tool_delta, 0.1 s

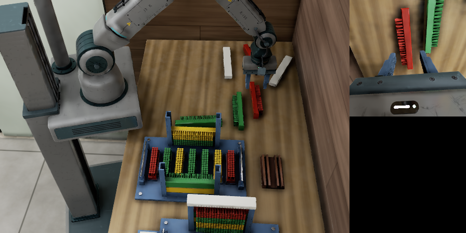R 253 1042 1058, 0 100 0, -100 0 3, 52. Base. Camera 1928, -3 75 66, 100 4 0

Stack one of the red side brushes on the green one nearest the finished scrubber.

R494498505500500500500 B500500500
